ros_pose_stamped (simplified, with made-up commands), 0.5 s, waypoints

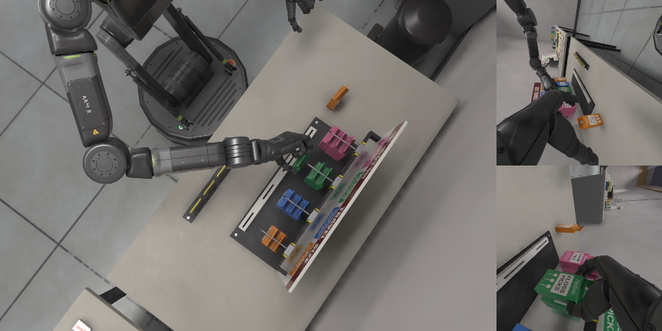R 591 -120 189, 74 1 -67, -1 100 0, 50, tips 15 14 124, 24 79 125, 6 79 125, -10 43 56, -22 42 51. L 359 242 201, 66 0 -75, 0 100 0, 96, tips 15 12 123, 24 -106 124, 7 -107 125, -10 -40 65, -21 -39 59. Base. Camera 572 -341 1302, -8 11 -99, 80 60 0
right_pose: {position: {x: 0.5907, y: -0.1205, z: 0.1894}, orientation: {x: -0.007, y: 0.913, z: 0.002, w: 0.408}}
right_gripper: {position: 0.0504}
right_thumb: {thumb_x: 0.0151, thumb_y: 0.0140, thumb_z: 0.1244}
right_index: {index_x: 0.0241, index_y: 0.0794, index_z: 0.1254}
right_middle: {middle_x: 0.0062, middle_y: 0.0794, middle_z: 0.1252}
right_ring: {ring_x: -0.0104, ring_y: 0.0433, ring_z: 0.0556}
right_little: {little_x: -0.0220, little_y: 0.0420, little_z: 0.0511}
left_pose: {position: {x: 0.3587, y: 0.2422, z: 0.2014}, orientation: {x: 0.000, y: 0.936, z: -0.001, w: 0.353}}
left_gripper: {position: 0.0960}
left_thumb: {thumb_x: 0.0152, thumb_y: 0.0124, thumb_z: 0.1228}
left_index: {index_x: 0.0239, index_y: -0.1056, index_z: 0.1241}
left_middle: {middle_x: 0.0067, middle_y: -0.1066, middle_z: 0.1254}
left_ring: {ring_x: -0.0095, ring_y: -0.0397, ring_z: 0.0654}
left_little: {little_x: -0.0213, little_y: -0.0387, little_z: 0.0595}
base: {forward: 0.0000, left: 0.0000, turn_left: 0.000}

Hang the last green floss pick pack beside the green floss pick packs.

right_pose: {position: {x: 0.6203, y: -0.1193, z: 0.1822}, orientation: {x: -0.010, y: 0.912, z: 0.006, w: 0.411}}
right_gripper: {position: 0.0354}
right_thumb: {thumb_x: 0.0160, thumb_y: 0.0288, thumb_z: 0.1224}
right_index: {index_x: 0.0236, index_y: 0.0717, index_z: 0.1245}
right_middle: {middle_x: 0.0059, middle_y: 0.0726, middle_z: 0.1240}
right_ring: {ring_x: -0.0106, ring_y: 0.0437, ring_z: 0.0554}
right_little: {little_x: -0.0214, little_y: 0.0412, little_z: 0.0514}
left_pose: {position: {x: 0.3590, y: 0.2423, z: 0.2013}, orientation: {x: 0.000, y: 0.936, z: -0.001, w: 0.353}}
left_thumb: {thumb_x: 0.0155, thumb_y: 0.0118, thumb_z: 0.1227}
left_index: {index_x: 0.0240, index_y: -0.1056, index_z: 0.1241}
left_middle: {middle_x: 0.0066, middle_y: -0.1065, middle_z: 0.1246}
left_ring: {ring_x: -0.0095, ring_y: -0.0397, ring_z: 0.0655}
left_little: {little_x: -0.0211, little_y: -0.0388, little_z: 0.0595}
base: {forward: 0.0001, left: -0.0001, turn_left: 0.000}
